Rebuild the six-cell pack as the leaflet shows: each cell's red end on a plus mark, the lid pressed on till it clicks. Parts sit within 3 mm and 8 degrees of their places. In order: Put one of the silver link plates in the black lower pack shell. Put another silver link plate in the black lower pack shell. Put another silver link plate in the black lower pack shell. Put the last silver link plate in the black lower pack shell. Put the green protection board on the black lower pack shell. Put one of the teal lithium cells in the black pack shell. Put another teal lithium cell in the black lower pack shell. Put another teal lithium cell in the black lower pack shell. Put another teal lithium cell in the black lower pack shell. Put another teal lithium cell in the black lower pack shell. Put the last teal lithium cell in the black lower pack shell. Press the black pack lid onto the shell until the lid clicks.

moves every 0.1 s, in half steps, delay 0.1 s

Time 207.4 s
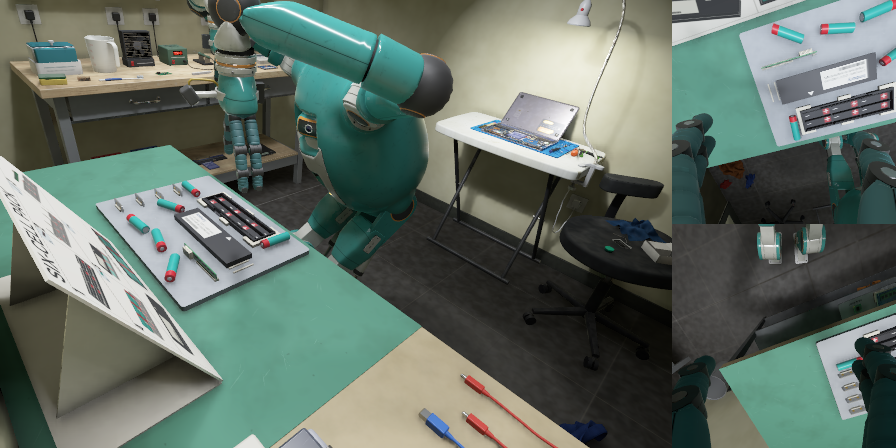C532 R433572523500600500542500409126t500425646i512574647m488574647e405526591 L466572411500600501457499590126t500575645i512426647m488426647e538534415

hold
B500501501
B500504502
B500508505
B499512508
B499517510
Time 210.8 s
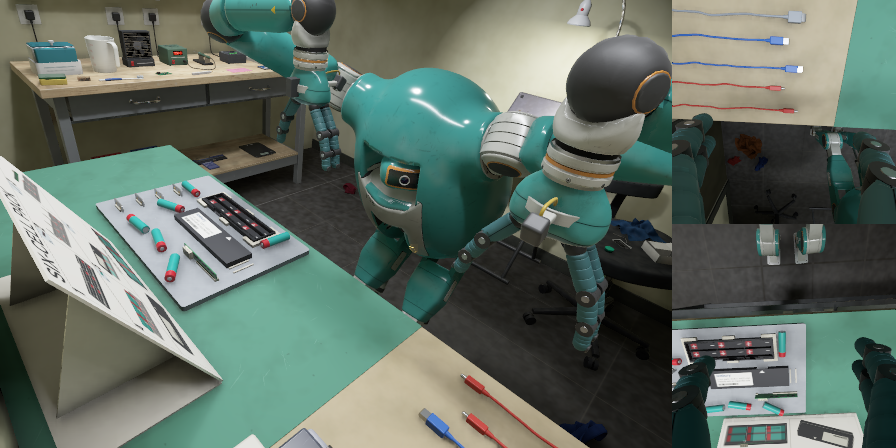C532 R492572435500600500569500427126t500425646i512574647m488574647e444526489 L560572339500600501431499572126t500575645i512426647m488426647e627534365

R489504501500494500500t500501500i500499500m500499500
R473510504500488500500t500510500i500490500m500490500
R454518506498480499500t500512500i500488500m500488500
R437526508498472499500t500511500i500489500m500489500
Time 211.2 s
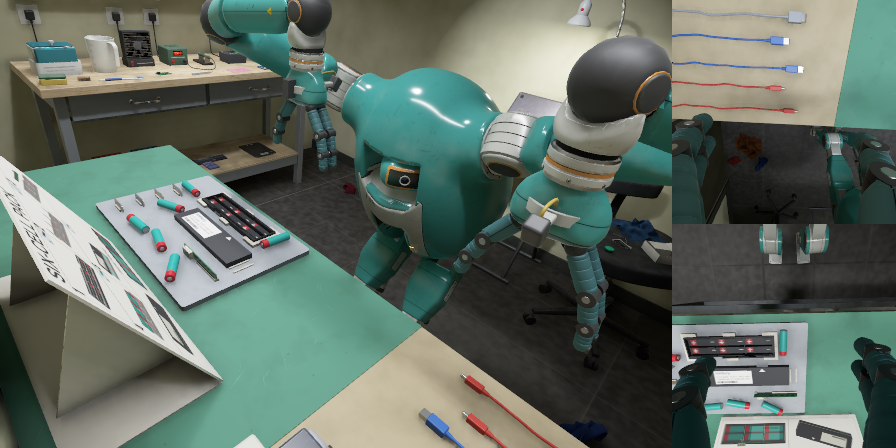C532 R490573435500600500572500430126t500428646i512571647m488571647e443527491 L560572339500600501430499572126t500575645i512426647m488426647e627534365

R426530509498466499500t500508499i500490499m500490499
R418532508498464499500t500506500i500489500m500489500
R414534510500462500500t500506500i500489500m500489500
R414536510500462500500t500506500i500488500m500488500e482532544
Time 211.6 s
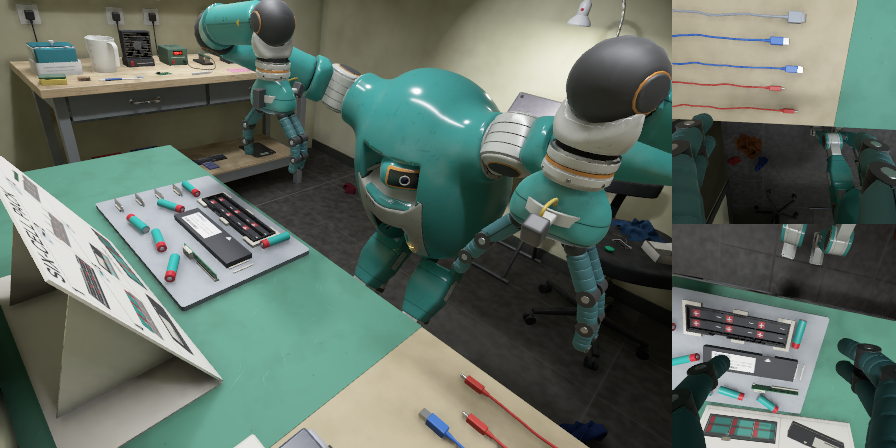C532 R474579436502600499586498449098t500441646i512556647m488556647e436536500 L560572339500600501430499572126t500575645i512426647m488426647e627534365

R416534511498462499500t500507500i500489500m500489500e486528543
R416534511498462499500t500508500i500489500m500489500e488526540
R417534510500462500500t500508500i500488500m500488500e491524534
R416534508501460498500t500509500i500488500m500488500e493524525
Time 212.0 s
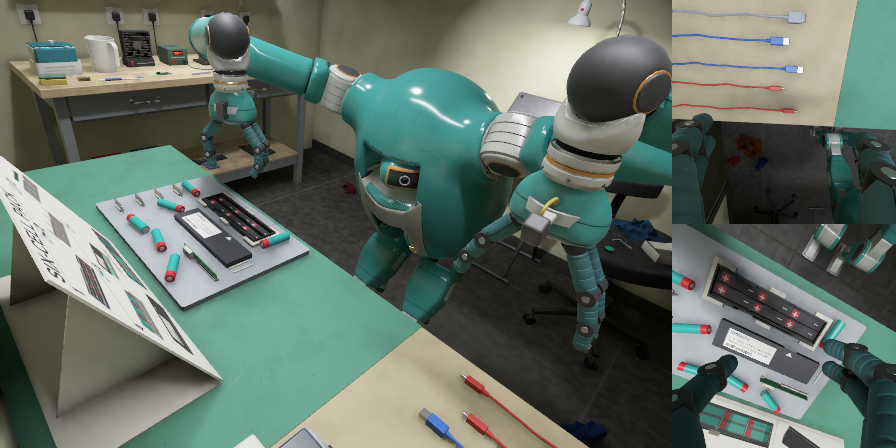C532 R456586439503600499597497476078t500448646i512543647m488543647e433542509 L560572339500600501430499572126t500575645i512426647m488426647e627534365

R414532510501460498500t500509500i500488500m500488500e494522523
R416534511498462499500t500509500i500488500m500488500
R417534510498462499500t500510500i500488500m500488500
R416534508500462500500t500512500i500487500m500487500
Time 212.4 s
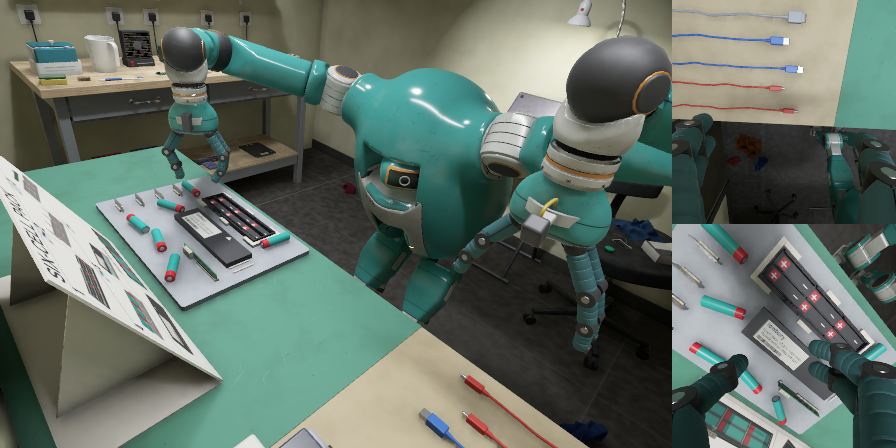C532 R438594441505600500600495504054t500458646i512529647m488529647e431547514 L560572339500600501430499572126t500575645i512426647m488426647e627534365

R416534508500460500500t500512500i500492500m500492500
R416536508500460500500t500513500i500494500m500494500
R416536511500462500500t500513500i500496500m500496500
R416534511500462500500t500504499i500498499m500498499
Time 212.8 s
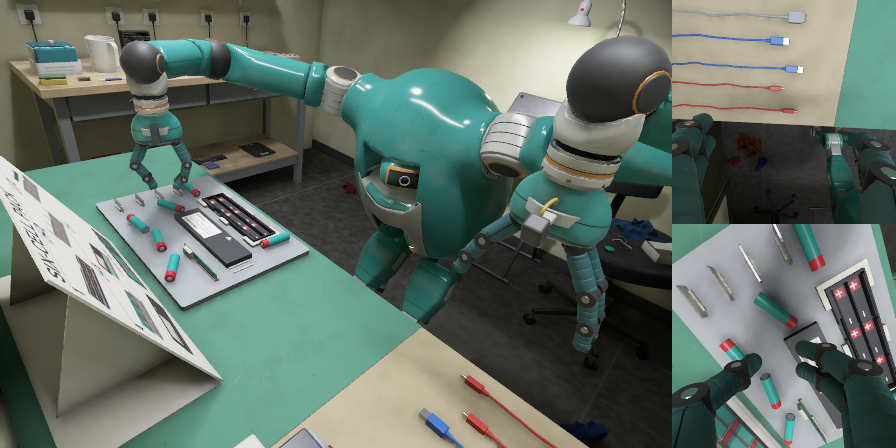C532 R419601443506600502594494533028t500472646i512518647m488518647e430552514 L560572339500600501430499572126t500575645i512426647m488426647e627534365

R416534508500462500500t500508497i500492497m500492497
R418532508500462500500t500504500i500499500m500499500e500514472
R431524508500466500500t500507498i500496499m500496499e502508473
R445512507500474500500t500512496i500492497m500492497e501502470
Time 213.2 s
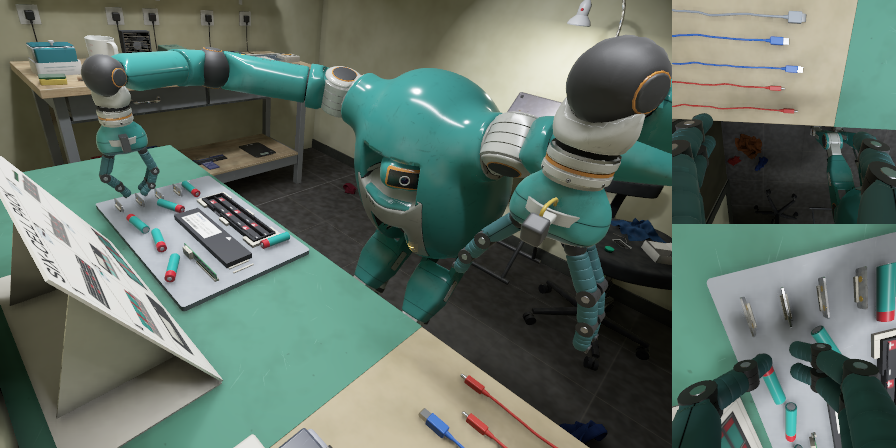C532 R401609446507600504581492557014t500482644i512512645m488512645e430557510 L560572339500600501430499572126t500575645i512426647m488426647e627534365

R463512504502484501500t500501501i500502501m500502501
R479516501500490503500t500501500i500499500m500499500
R492514501t500495503i500506502m500506502
R497508500
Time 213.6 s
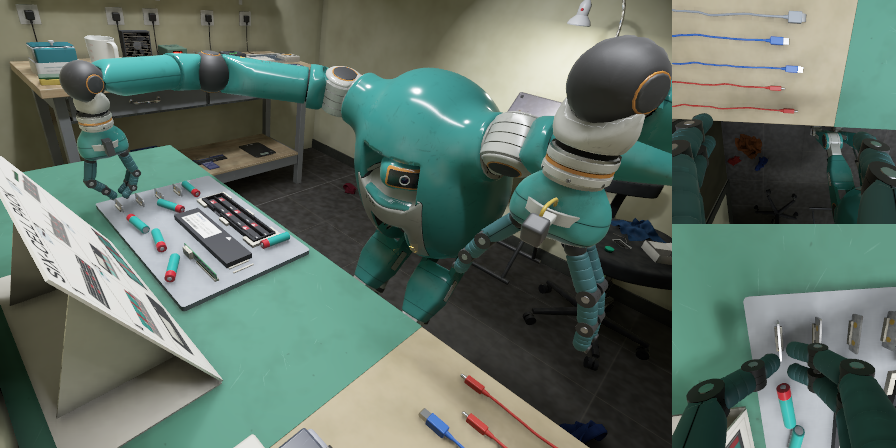C532 R392612447506600506573492568007t500487644i512511646m488511646e431558505 L560572339500600501430499572126t500575645i512426647m488426647e627534365

R500504500500500500500
hold
hold
hold
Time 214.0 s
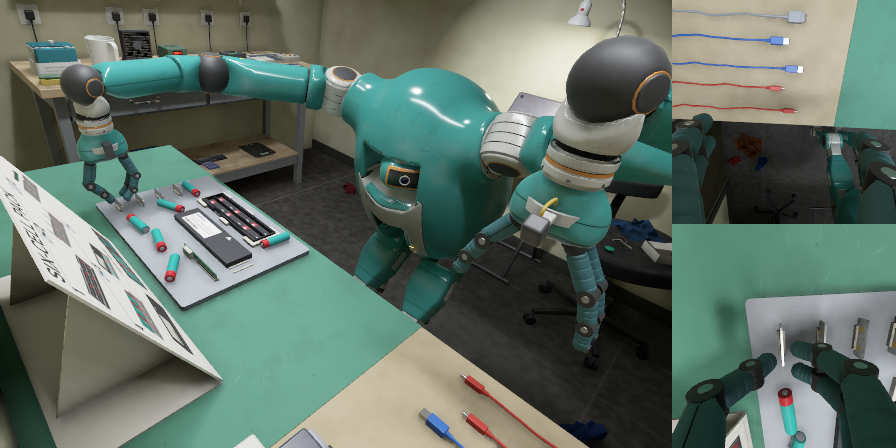C532 R392613447506600505572492569013t500484645i512514646m488514646e431558505 L560572339500600501430499572126t500575645i512426647m488426647e627534365

R499506502
R497514503
R497518503
R499516502t500504500i500497500m500497500
R500514500t500505500i500496500m500496500
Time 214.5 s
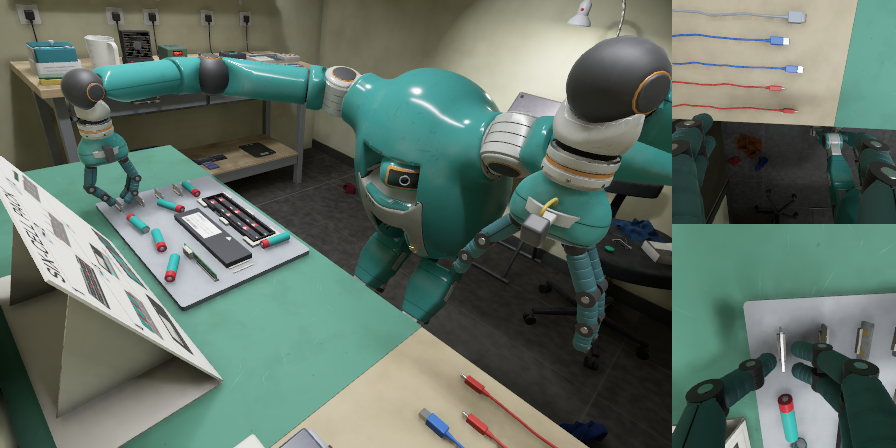C532 R392615447506600506572492569013t500484645i512514646m488514646e431559505 L560572339500600501430499572126t500575645i512426647m488426647e627534365

R500510500t500505500
Rt500505500i500496500m500496500
Rt500505500i500496500m500496500
Rt500505500i500496500m500496500
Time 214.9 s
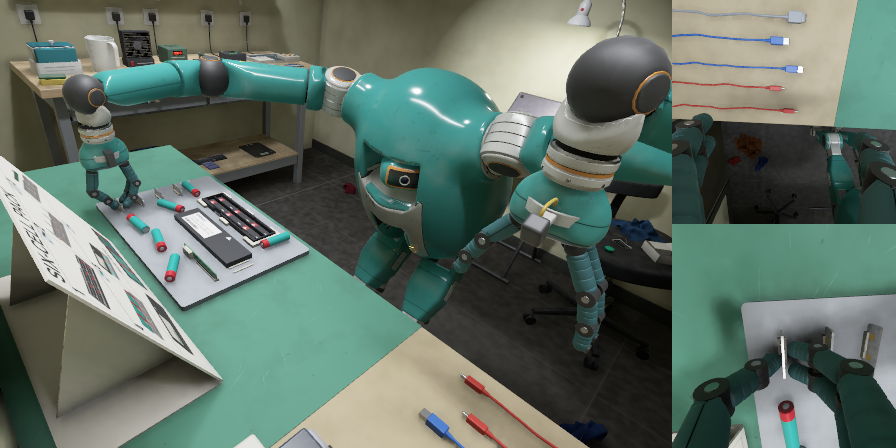C532 R391617447506600505572492569004t500490645i512511646m488511646e431560505 L560572339500600501430499572126t500575645i512426647m488426647e627534365

Rt500502500i500496500m500496500
Rt500502499i500499500m500499500
Rt500507497i500496498m500496498
R500502500t500511494i500493496m500493496
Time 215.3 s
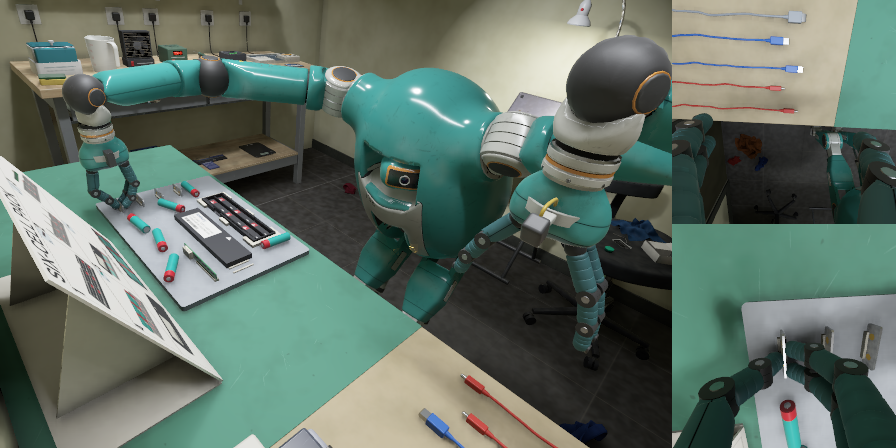C532 R391617447506600505572492569000t500492646i512508647m488508647e431560505 L560572339500600501430499572126t500575645i512426647m488426647e627534365

Rt500512494i500492496m500492496
R500492500t500512494i500492496m500492496
R503480500500502500500m500492497
R513468497500508500500
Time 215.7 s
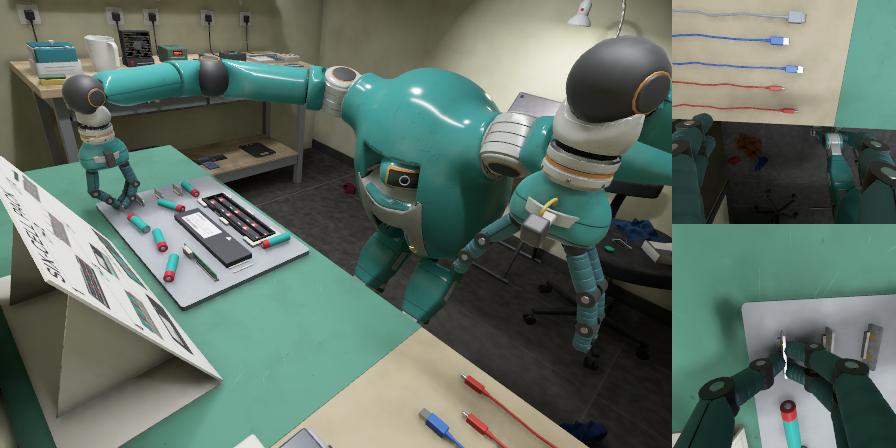C532 R391617447506600505572492569000t500493645i512508646m488508646e431560505 L560572339500600501430499572126t500575645i512426647m488426647e627534365

R528462494500516500500i500492497
R553468489500528500500
R575482484500540500500
R593494481500552500500e498490527
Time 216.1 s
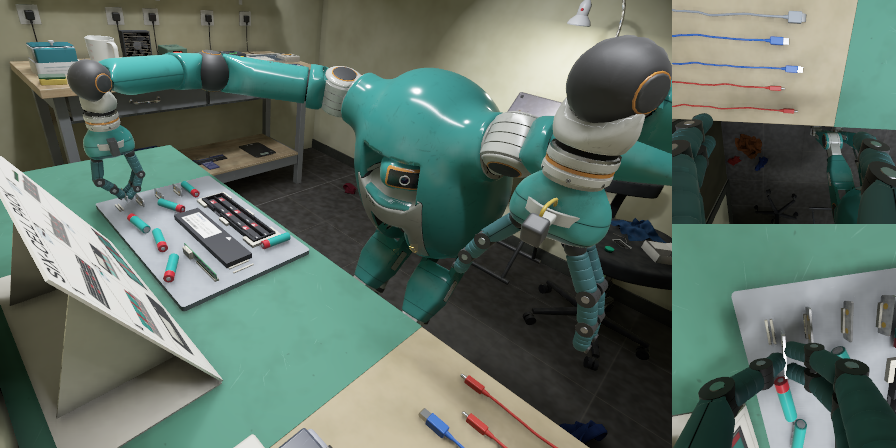C532 R398610446506600505580493559000t500493645i512508646m488508646e430557508 L560572339500600501430499572126t500575645i512426647m488426647e627534365

R604498477500558500500e499490520
R608500475498560499500e500492513
R610500476500562497500
R610500476500562497500
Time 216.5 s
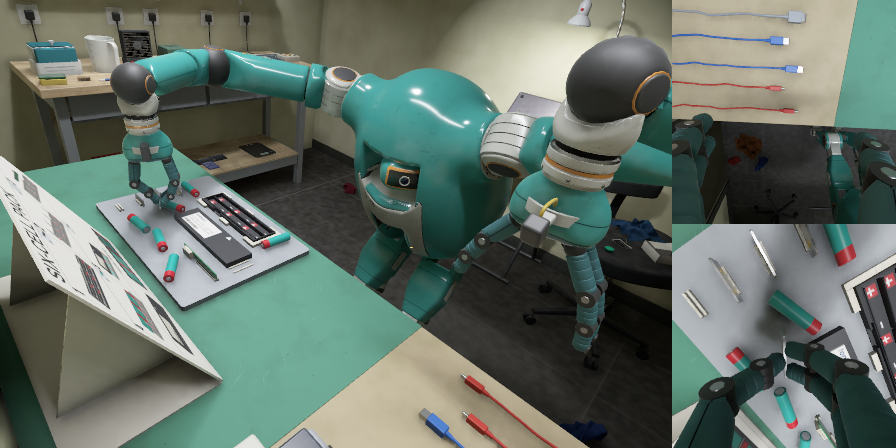C532 R419609441506600502597494523000t500493645i512508646m488508646e430555513 L560572339500600501430499572126t500575645i512426647m488426647e627534365

R610502476500562497500
R608498475498562499500
R608498475500562500500e503492471
R610500476500562497500e506486461
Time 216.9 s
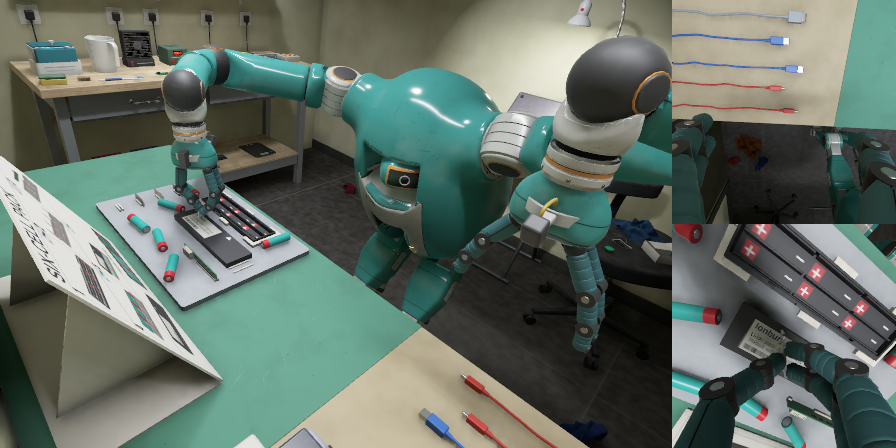C532 R443609436506600498597493477000t500493645i512508646m488508646e430555511 L560572339500600501430499572126t500575645i512426647m488426647e627534365

R607500477500560497500e508490452
R593502478500552497500
R576508482501544498500
R550510489500530500500
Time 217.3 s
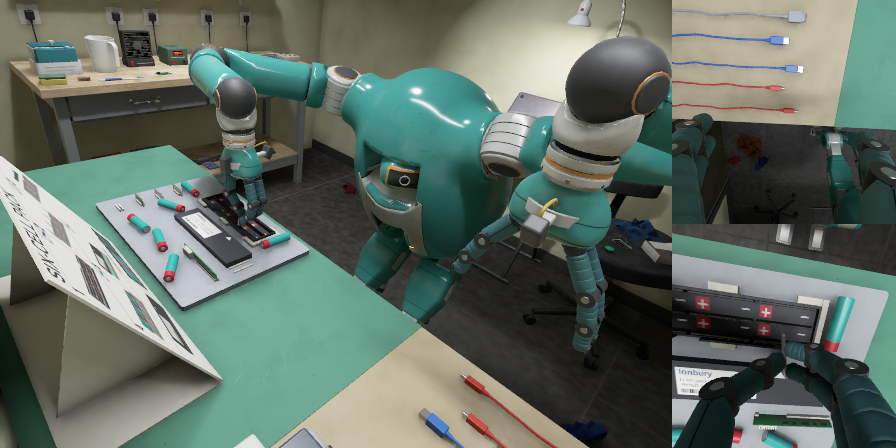C532 R466610430505600495579493439000t500493645i512508646m488508646e432553501 L560572339500600501431500572126t500575645i512426647m488426647e627534365

R529516496498518499500
R514516499
R504512498
R500506500501500498500
